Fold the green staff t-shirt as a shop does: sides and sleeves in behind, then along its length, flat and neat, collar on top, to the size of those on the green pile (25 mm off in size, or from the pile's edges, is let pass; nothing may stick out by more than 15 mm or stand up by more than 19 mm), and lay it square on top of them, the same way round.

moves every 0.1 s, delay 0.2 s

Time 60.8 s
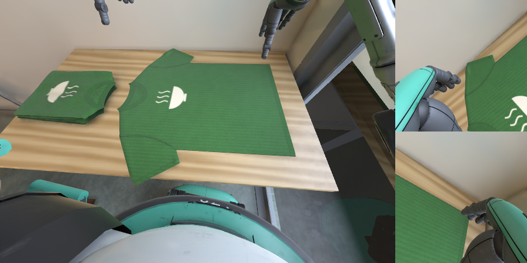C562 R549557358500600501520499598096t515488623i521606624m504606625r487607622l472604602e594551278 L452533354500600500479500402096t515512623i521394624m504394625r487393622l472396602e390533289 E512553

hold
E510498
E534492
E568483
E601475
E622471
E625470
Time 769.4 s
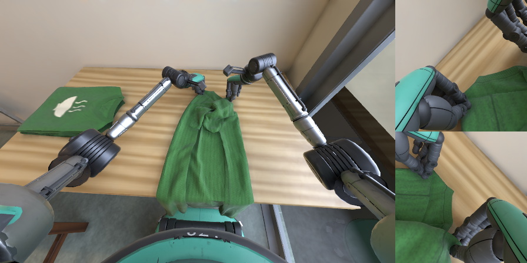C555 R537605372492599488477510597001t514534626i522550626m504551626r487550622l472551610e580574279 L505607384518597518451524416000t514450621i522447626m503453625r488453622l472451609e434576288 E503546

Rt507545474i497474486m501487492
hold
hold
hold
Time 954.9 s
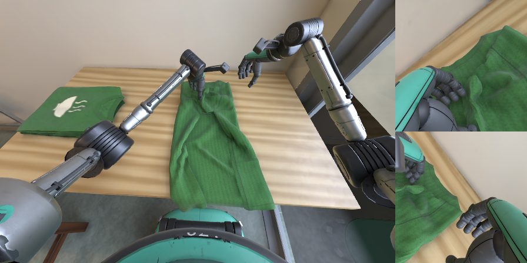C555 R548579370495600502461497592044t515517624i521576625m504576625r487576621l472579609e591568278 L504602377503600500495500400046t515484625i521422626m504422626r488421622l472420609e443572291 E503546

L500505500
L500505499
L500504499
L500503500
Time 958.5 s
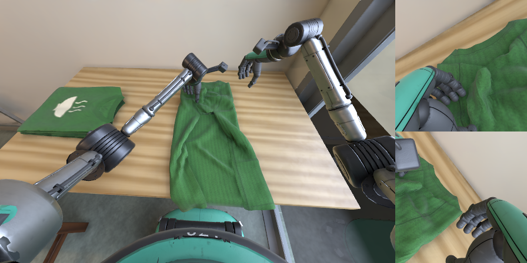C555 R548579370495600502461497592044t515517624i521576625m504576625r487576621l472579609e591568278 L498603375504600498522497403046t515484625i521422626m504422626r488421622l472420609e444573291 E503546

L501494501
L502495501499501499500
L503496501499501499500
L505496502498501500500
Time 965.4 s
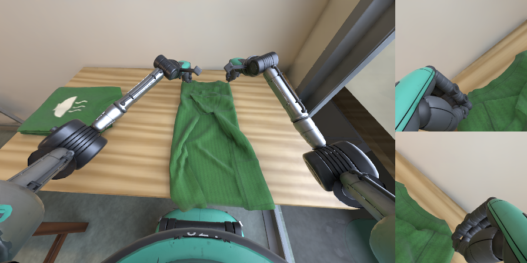C555 R536593392488594532483467593000t515546622i521552625m505549624r487551622l472553609e579576279 L489597396514594532480534408000t515455622i523449626m504451624r488449622l472447609e426570290 E503546

R496514511505503502500t502509495i500492497m499497499 L498506507505500499500
R496513510504502501500t501500499i502496499m499499500 L498509506504500499500
R497512508504502500500t500496501i500499500m499501501 L498510505504500499500
R498511505504501500500 L499509505503500499500e500502499
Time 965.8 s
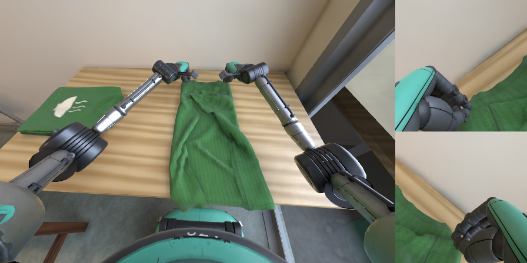C555 R534599397487591538487460591000t515546622i522553626m504549625r487551622l472553609e574578279 L488600399516591538480540411000t514458623i522449626m503450625r488449622l472447609e427571289 E503546

R498510503t500498500 L499509503503500500500i499502499e501501500
R500509502502500501500 L499507502m501501499
R500507502t500500499m501500500 L500506501501500500500
R500508500501500500500t500501500 L500506501501500499500m501501500
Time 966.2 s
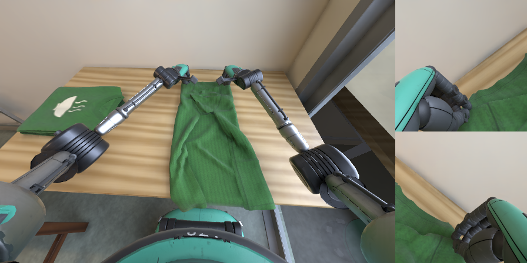C555 R533603399487590542488456589000t515543622i522553626m503550625r487551622l472553609e573579278 L487603401516590541480544412000t514458623i522449626m503450625r488449622l472447609e427572289 E503546

R500506501501500500500t502515494i499491496m501496497 L500505501
R500506500t502519493i499489496m501492497r500496500l500496500 L500505500501500500500
R500504500501500500500t505531483i498482491m501488495 L501504500t502484493i499512495m500505497r500504500l500504500
R500504500t506534479i498479489m501487494 L500504500t505470485i498520491m501509495
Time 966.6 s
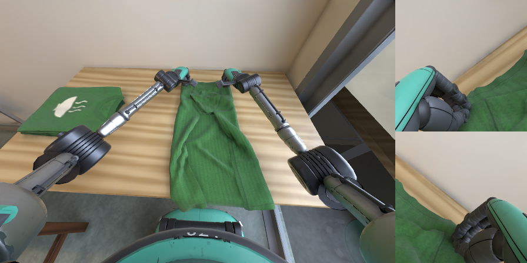C555 R533606400487589543488455589000t514546622i522552625m504549625r487550622l472552609e572580278 L487606402517589542481545413000t514458623i522449626m504450625r488449622l472447609e428573288 E503546

R500503500m501488493 L500503500t506463478i496524488m501511494
hold
Rt507531480i499478488 Lt507467480i497525487m500511493
Li497523488
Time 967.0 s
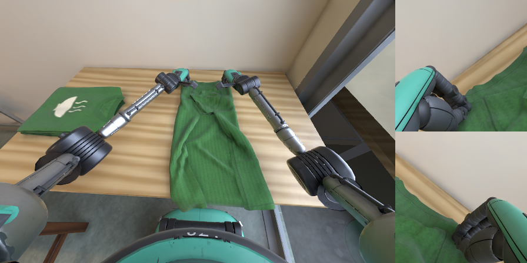C555 R533607400487589544488455588000t514549621i520553625m503548625r487547622l472549609e572580278 L488607402517589543481545413000t513452621i521452625m503451625r488452622l472451610e429574288 E503546

Lt508468480
hold
Lm499513493
Rt507530481
hold
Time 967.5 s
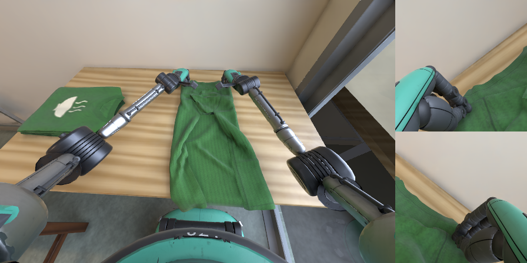C555 R533607400487589544488455588000t514550621i521553625m503548625r487547622l472549609e572580278 L488607402517589543481545413000t513452621i521453625m506449626r488453622l472451609e429574288 E503546

hold
hold
R500500502t507530480i498477488m502488493 L500500502
R501500503501500500500 L500500503501500500500
R500500505 L500500505
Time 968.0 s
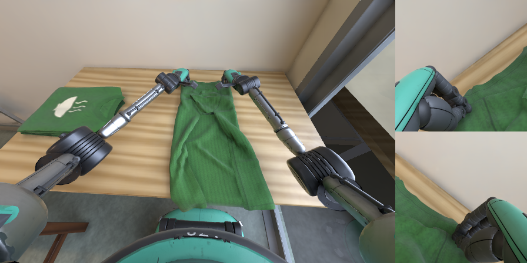C555 R533607400487589544488455588000t514550621i521553625m503548625r487547622l472549609e572580278 L488607402517589543481545413000t513452621i521453624m505449626r488453622l472451609e429573288 E503546

R500501506501500500500 L500500505502500499500
R500500506501500501500 L500499506
R500500506502500501500 L500500507
R501500507502500500500 L501499508502500500500
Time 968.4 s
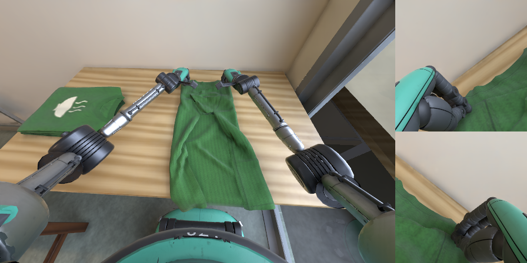C555 R533607402487588545488453588000t515550621i522553625m505548625r488547622l472549609e571579279 L488607404517588544481547414000t513452621i521453624m505449626r488453622l472451609e430573289 E503546

R501501508502500500500 L501500507
R500501509502500500500 L500500508502500500500
R500500508502500500500 L500500508502500499500
R500500509502500500500 L500500508502500499500
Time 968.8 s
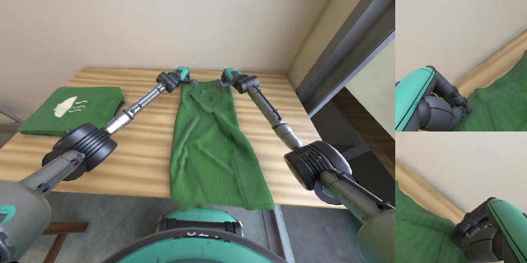C555 R534607405487587548488451586000t515550621i522553625m505548625r488547622l472549609e569577281 L488607407517587546481549415000t513452621i521453624m505449626r488453622l472451609e433572291 E503546

R501500509502500501500 L500500509502499500500
R500500509502500501500 L500499509502500500500
R501500509502501500500 L501500508502500499500
R501500509502500500500 L500500509503500499500
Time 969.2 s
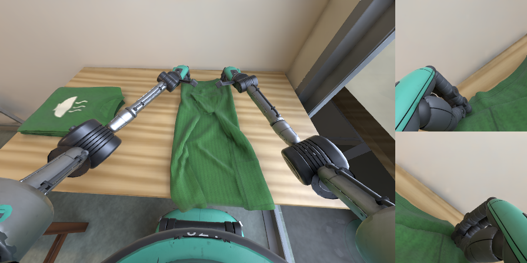C555 R534607409486586550489449585000t515550621i522553625m505548625r488547622l472549609e567575283 L488607411518586549481551416000t513452621i521454624m505449626r488453622l472451609e436570292 E503546

R500500508502500500500 L500500509
R500500508503500500500 L500500508502500500500
R500500508 L500499507502500500500
R501500508502500501500 L500500507502500500500t506476486i498514492m500510494r500496500l500496500
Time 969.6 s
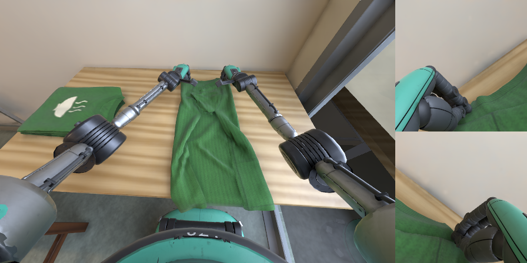C555 R534607413486584552489446583000t515550621i522553625m505548625r488547622l472549609e564572286 L488607415519584551482554418000t513452621i521454624m505449626r488453622l472451609e440568294 E503546

R500499507 L500499507t504482490i499510495m500507496
R500500506502500500500 L500500506501500500500t504486492i500508496m500505497
R500499506i497477489 L501499505502500499500t502495497i499503499m501503499
R501500505501500500500 L500500504t500505501i498496502m500501500
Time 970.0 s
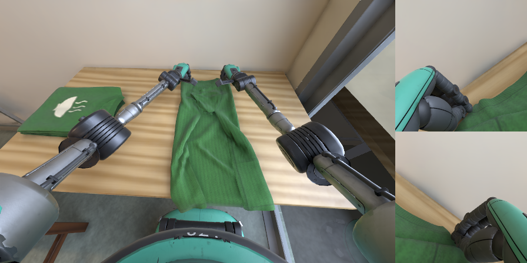C555 R534607416486583554489444582000t515550621i522553625m505548625r487547622l472549609e562568288 L488607418519583553482556419000t514450620i524456623m503449625r488449622l472448609e443565295 E503546

R500499504501500500500 L500499504t499507502i499495502
Ri497476488 L500499503501500500500i500497501
Lt500505501m500500501
Rt504525485i498480490m500493495r500504500l500503500 Lm500500501
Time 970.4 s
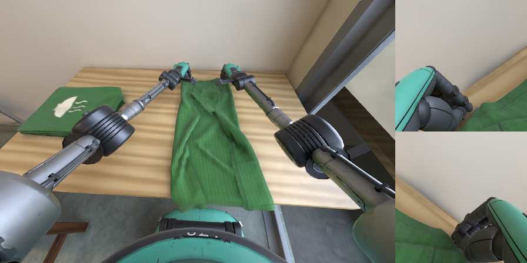C555 R534607417486582556489443581000t515550621i522554626m505548625r487547622l472549609e560565290 L488607419519582554482557420000t513452620i523452625m503449625r488449622l472447609e446564296 E503546

Rt503519489i498484493m499495496l500504500 Lt499505501i501498501
Rt502513492i499488495m499496497 Lt499505501i501497501
Rt501508495i498491497m500497498 Lm500499500
R500499500t500497500i497500500m501500500 Lt499505501i502497501l500499500
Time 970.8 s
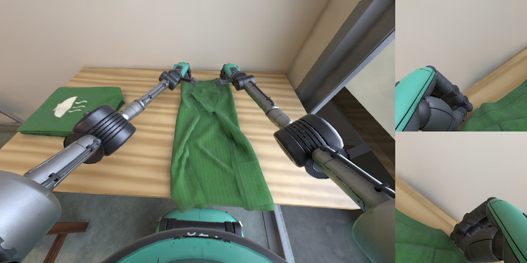C555 R534607417486582556489443581000t515556618i525546623m503547624r488551622l472553609e560566290 L488607419519582555482558420000t513454620i523452625m503450626r488449622l472447609e446564296 E503546

R500496500t499490503i499504502m500506502r500505501l499505501 L500497499t499510502i502492502m499494501r499495500l499495500
R500493499t499475505i500516503m499517502r500515501l499510501 L500494499499500500500t498520502i502482504m499484502r499485501l499488501
R500491499499500500500t498465505i501523504m499522503r500519501l500519500 L499491499t500523502i501478502m500481500r500482500l500484500
R501490498498500500500t498465506i502522504m499519503r500513499 L499489499499500501500i499480500r501488499l501485500
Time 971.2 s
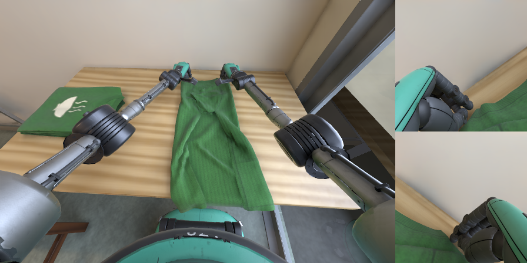C555 R534606417486582556489443581000t515555616i523550625m504549623r487556622l472558610e561566290 L488606419519582554482557420003t512463622i525446627m502444627r487443622l471442610e445564296 E503546

R501488498498500500500i500515501m500514501r500509499 L499489498498500501500t502509501i499487499m501491499r501491499
R501488496498500500500t500493501i499506499m501506499l501505499 L499488497497500501500t501502501i498495498l501494499
R501488496497500500500t501498501i498503499 L499488496497500500500t501500501i498499499
R501488494496500500500t501500501i498500499 L500488494497500500500t501499501i498501499
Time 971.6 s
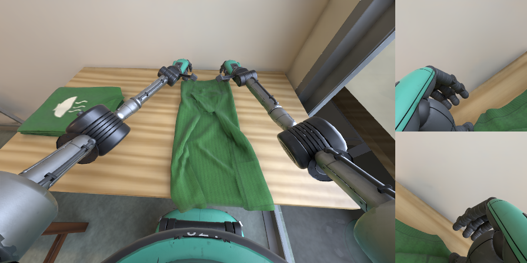C555 R534602416486583553489445583036t513520622i524573628m503571626r487572622l472573609e563567289 L488602419518584552482555418038t513480623i524426627m503428626r488428622l472427610e442563296 E503546

R503488491495499499500t501501501i499499499 L498488491495501501500m501500499
R505488487494498499500i499499499 L498487488494502502500
R507487483493496498500 L497486483493504502500t501500500
R508486478491494498500t501501501i499499499e527499494 L497486478491506503500t501499500i499501499e472492499
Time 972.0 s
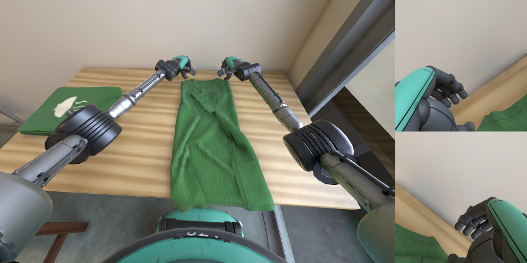C555 R535597413486587547487451586037t514521624i522572626m504572625r487573622l473575609e568568287 L487597415518587546480549415037t514479624i522427626m504428625r488427622l473426609e436563296 E503546

R509487473490493497500 L495487474490507504500
R510488469489492497500 L496487470489508504500
R511489466489491496500 L496489467489509504500
R511490465489490496500 L497490466490509505500
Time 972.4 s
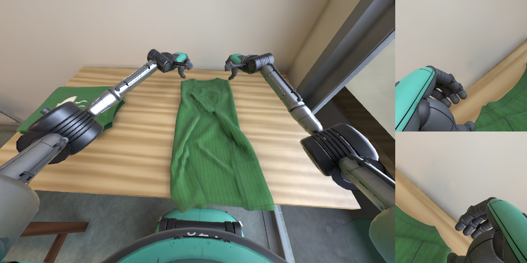C555 R539592402486593534478463590035t514522624i521571626m504572625r487573622l473575609e579568284 L486593404517593533470537412036t514478624i521428625m504428625r488427622l473426609e425560295 E503546

R510492465490490496500 L497493466491509505500
R509495465491491496500 L498494466491509505500
R509497466492491496500 L498497467493509504500
R507499467494492497500 L499498468494509504500
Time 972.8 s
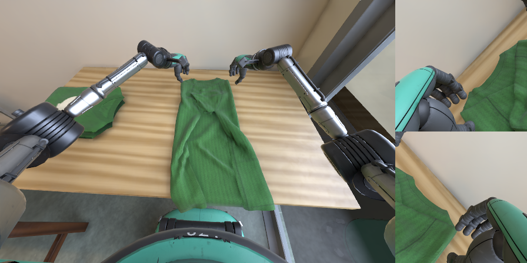C555 R543589387489597520464477591035t514522625i521571625m504572625r487573622l473575609e589568280 L484590390513597519457523413036t514478624i521428625m504428625r488427622l473426609e416558292 E503546

R507499468495492497500 L500500468495508503500e484496493
R506500468495492497500 L500500468495508503500
R506500469495491497500 L500500468496508503500
R504501468495492497500 L501501469496508504500
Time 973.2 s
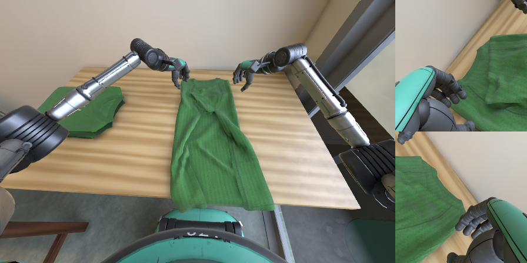C555 R546589373492599512453486587035t514522625i521571625m504572625r487573622l473575609e597568274 L484590376510599511446514417036t514478624i521428625m504428625r488427622l473426609e409557289 E503546

R504501469496492498500 L502501470496508503500
R504501470497492498500 L502501470497508503500
R504502472498492498500 L501501471498507502500
R503502473498493498500 L501502473498507502500
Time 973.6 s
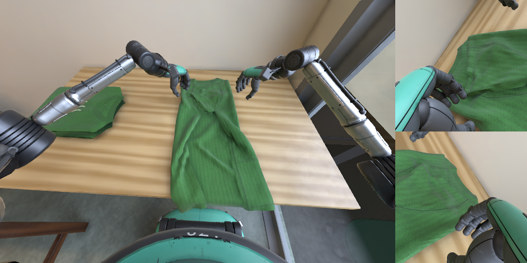C555 R548590360495600506443492582035t514522625i521571625m504572625r487573622l473575609e603568267 L484590363506600506436508423036t514478624i521428625m504428625r488427622l473426609e404557285 E503546

R502502475498494498500 L501503475498507502500
R502502477498495499500 L502503477498506502500
R502503479498495499500e512495488 L502503479499505501500
R502503482499495499500 L502502482499504501500
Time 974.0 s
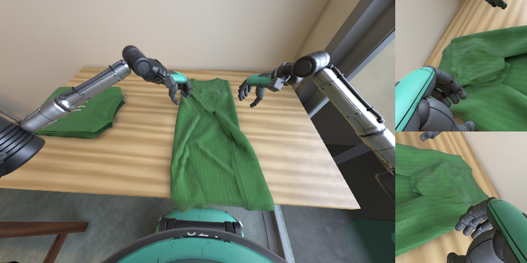C555 R549591350497600504436495577035t514522625i521571625m504572625r487573622l473575609e608568261 L484591353503600503429505429036t514478624i521428625m504428625r488427622l473426609e400557282 E503546

R501501489 L501501490
hold
L500500500500501500500
hold
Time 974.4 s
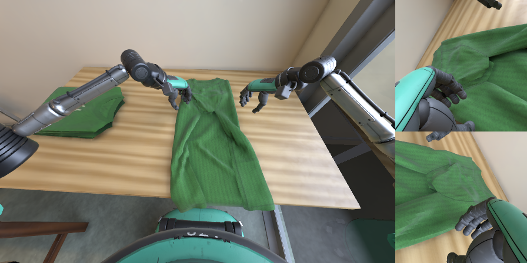C555 R550591345498600503432496574035t514522625i521571625m504572625r487573622l473575609e611566258 L485592348503600502427504432036t514478624i521428625m504428625r488427622l473426609e398558281 E503546

hold
B499500500
B492498500
B478496500
B462493500
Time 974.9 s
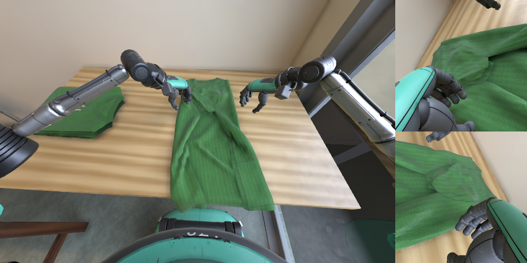C555 R550592345498600502433497574035t514522625i521571625m504572625r487573622l473575609e611566257 L485592348503600502426504433036t514478624i521428625m504428625r488427622l473426609e398557280 E503546

B449491499
B442489499
B441488499
B446489500
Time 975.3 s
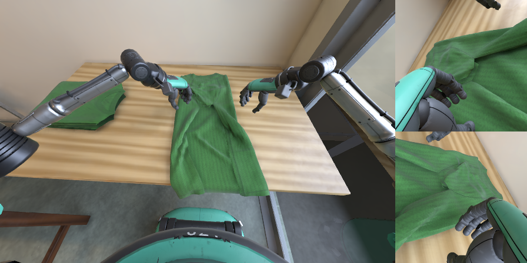C555 R550592345498600502433497574035t514522625i521571625m504572625r487573622l473575609e611566255 L485592348503600502426504433036t514478624i521428625m504428625r488427622l473426609e399557277 E503546

B456491500
B469494500
B485497500
hold
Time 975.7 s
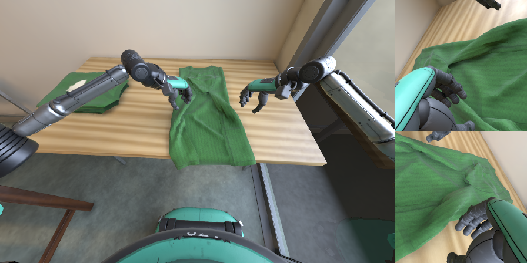C555 R550591345497600503433496574035t514522625i521571625m504572625r487573622l473575609e611566258 L485592348502600503426504433036t514478624i521428625m504428625r488427622l473426609e398558280 E503546

hold
hold
hold
hold
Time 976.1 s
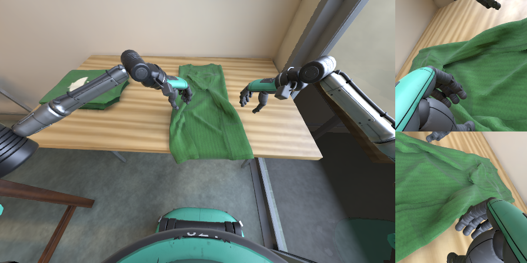C555 R550592345498600502433497574035t514522625i521571625m504572625r487573622l473575609e611566257 L485592348503600502426503433036t514478624i521428625m504428625r488427622l473426609e398557280 E503546

hold
hold
hold
hold
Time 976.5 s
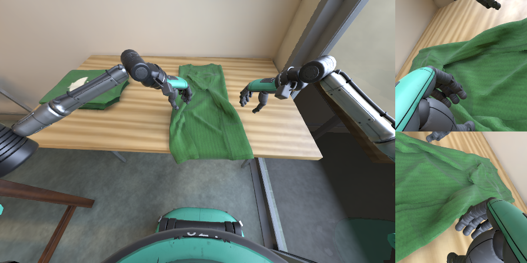C555 R550591345497600503433496574035t514522625i521571625m504572625r487573622l473575609e611566258 L485592348503600503426504433036t514478624i521428625m504428625r488427622l473426609e398558281 E503546

hold
R500498499 L500498499
R500492500e498495499 L500492500e503499497
R500483500501500500500e496488498 L500483500501500500500e506495495
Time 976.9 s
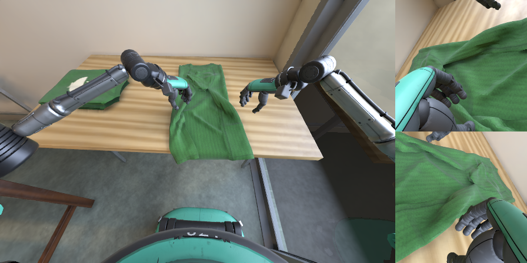C555 R550592345497600503433496574035t514522625i521571625m504572625r487573622l473575609e611566258 L485592348503600503426504433036t514478624i521428625m504428625r488427622l473426609e398557281 E503546

R500474500e494481497 L500474499e508489494
R500471498e494479498 L499471498e508485494
R500472499e494478499 L500472499e508483495
R500478500e495478498 L500478500e506483495
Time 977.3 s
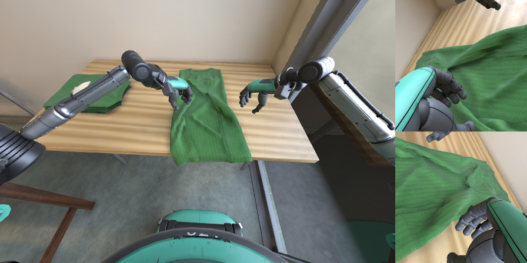C553 R550591348497600503433496574035t514522625i521571625m504572625r487573622l473575609e609567260 L485591351503600504426504433036t514478624i521428625m504428625r488427622l473426609e401561281 E503546

R500481501e495479498 L500481500e506483495
R500480500e495479498 L500480500e506482495
R500479499e495479498 L500480500e506482495
R500480499e495480498 L500480500e507484495
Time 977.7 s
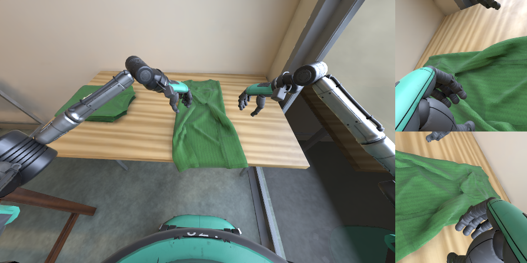C551 R550591352497600503433496574035t514522625i521571625m504572625r487573622l473575609e607568264 L485591355503600503426504433036t514478624i521428625m504428625r488427622l473426609e404564283 E503546

R500484500e494482498 L500484500499500500500e507486495
R500492501499500500500e494487498 L500492500e507491495
Le505498496
hold
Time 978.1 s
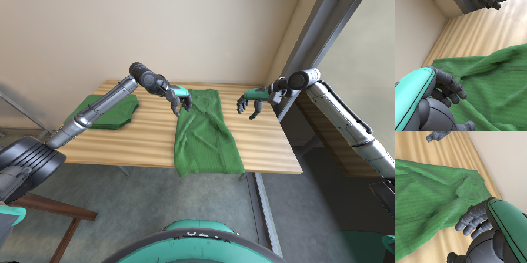C549 R550594355497600503433496574035t514522625i521571625m504572625r487573622l473575609e605571266 L485594358503600503426504433036t514478624i521428625m504428625r488427622l473426609e407568285 E503546

hold
hold
hold
R499501496500499500500 L500501497500501500500
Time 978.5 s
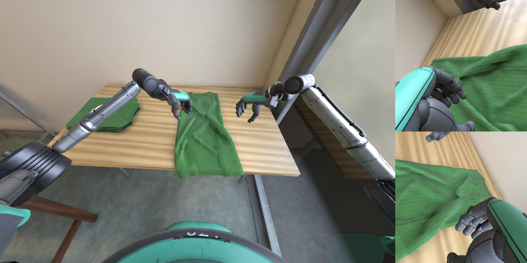C549 R550596356498600502433497574035t514522625i521571625m504572625r487573622l473575609e605572266 L485596359503600502426504433036t514478624i521428625m504428625r488427622l473426609e407570285 E503546

R498503493500498500500 L500504494500502500500
R497506491500498500500 L500506491500502500500
R496506490500497500500 L500506489500503500500
R496508489500496500500 L499507488500503501500
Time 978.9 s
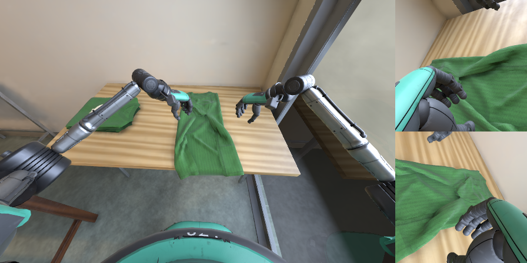C549 R550597354498600502431497573035t514522625i521571625m504572625r487573622l473575609e606573265 L485597357503600502425504434036t514478624i521428625m504428625r488427622l473426609e406571284 E503546

R496508488500496500500 L499508488499504501500
R495509487499496499500 L500510487499504500500
R495510486499496499500 L500510486500504500500
R494511485500495500500 L499511485500504501500
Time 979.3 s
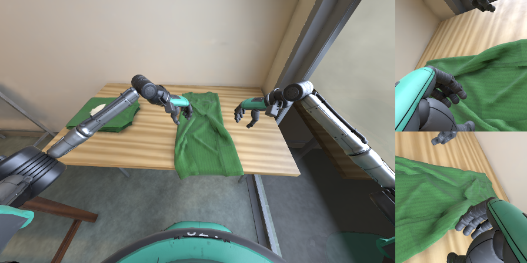C549 R548600350498600502428497569035t514522625i521571625m504572625r487573622l473575609e607574262 L485600352502600502422503438036t514478624i521428625m504428625r488427622l473426609e404572281 E503546

R494511485500495500500 L499511484499505501500
R495511485500495500500 L499511484499505500500
R495511485499495499500 L499511484500505500500
R495511484499495499500 L499511485500505501500
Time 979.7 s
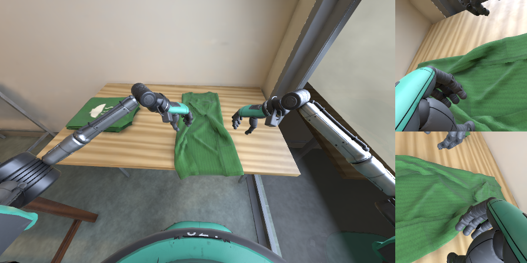C549 R546605344498600502423498564035t514522625i521571625m504572625r487573622l473575609e608575258 L485605346501600501418502443036t514478624i521428625m504428625r488427622l473426609e401573277 E503546

R494511484499495500500 L500511484499505501500
R494511485500496500500 L499510485499504500500
R495510486500496500500 L499510485500504500500
R495509487500496500500 L499509487500504500500
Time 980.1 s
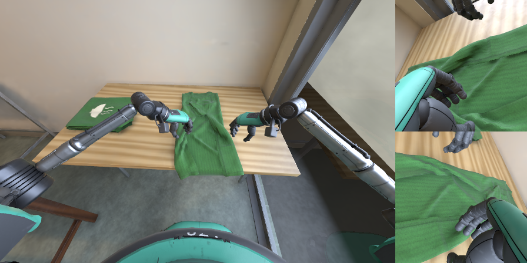C549 R544610337499600501419499559035t514522625i521571625m504572625r487573622l473575609e610576255 L485610340501600501414501448036t514478624i521428625m504428625r488427622l473426609e399574274 E503546

R495509487500496500500 L500509487499504501500
R496508488500496499500 L500508488499504501500
R497508490499496499500 L500508489500503501500
R497507491499497500500 L499507491500503500500
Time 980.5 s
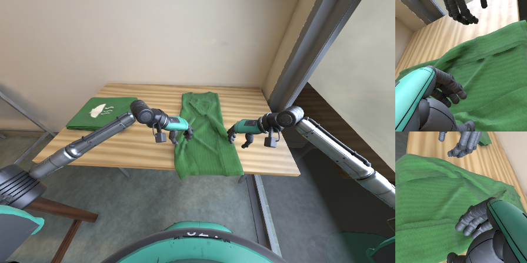C549 R542614332499600501416499554035t514522625i521571625m504572625r487573622l473575609e611576252 L484614334500600500412500453036t514478624i521428625m504428625r488427622l473426609e397574271 E503546

R497505492500498500500 L499505493
R498502495 L499503496500501500500
L500501498
hold
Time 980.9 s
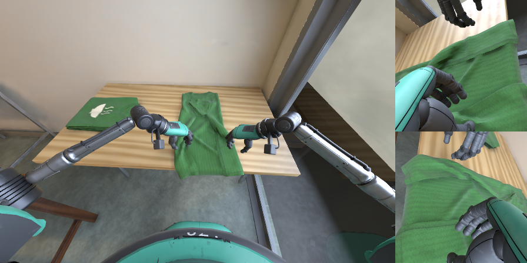C549 R540616328500600501414500551035t514522625i521571625m504572625r487573622l473575609e611576250 L484616331500600500410500456036t514478624i521428625m504428625r488427622l473426609e396574269 E503546

hold
R498502499 L502502499
R495505498 L505505497
R493508497500501500500 L506508496
R493509496 L507509496
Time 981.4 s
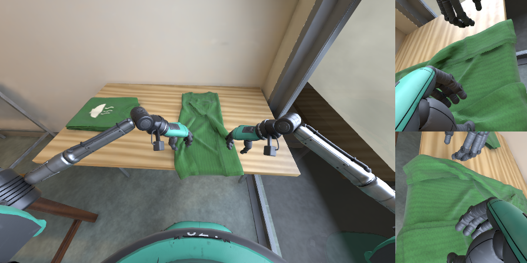C549 R540617328500600501414500551035t514522625i521571625m504572625r487573622l473575609e611577250 L485617330500600500410500456036t514478624i521428625m504428625r488427622l473426609e396575269 E503546

R492510496500501500500 L507511495
R491511496500501500500 L507512495
R492513496 L507513495
R493513496500501500500 L506513496
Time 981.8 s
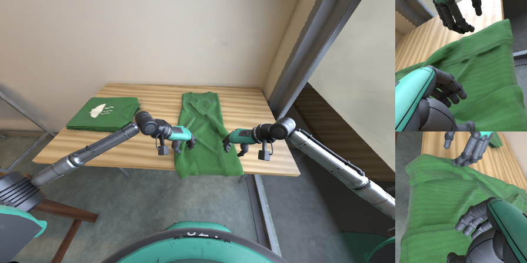C549 R537621327500600501415500552035t514522625i521571625m504572625r487573622l473575609e609579250 L487621328500600500410500456036t514478624i521428625m504428625r488427622l473426609e398577269 E503546

R494514497 L505514496
R494514497500501500500 L504514496
R495514497 L503515497
R496514498 L502514498
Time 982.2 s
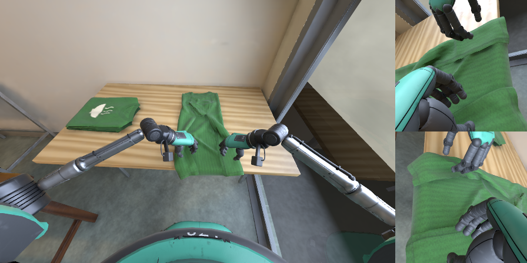C549 R534627325500600500415500553035t514522625i521571625m504572625r487573622l473575609e607581249 L490627327500600500410500456036t514478624i521428625m504428625r488427622l473426609e400580268 E503546

R497513498 L502513498
R498512499 L501512499
R499510499 L500511499
R499508499 L500508499
